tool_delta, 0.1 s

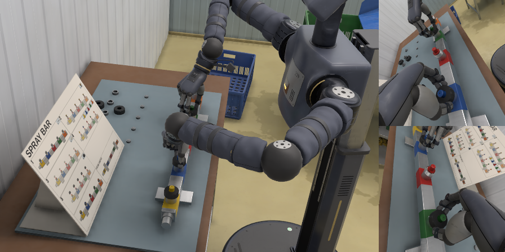R 61 960 1487, 0 100 1, -68 0 -74, 33, tips 14 23 124, 24 71 126, 6 71 125, -10 43 56, -22 42 51. L 23 960 1206, 0 100 0, 4 0 -100, 34, tips 17 -20 124, 24 -68 125, 6 -69 125, -10 -42 56, -22 -42 51. Camera 1063, 3 57 82, 100 -5 0

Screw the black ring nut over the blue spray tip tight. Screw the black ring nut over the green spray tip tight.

R500500500500500543485t504529491i498484496m499485495r500500500l500500500 L501499500500500542485t500470491i498514496m500512496r500499500l500500500
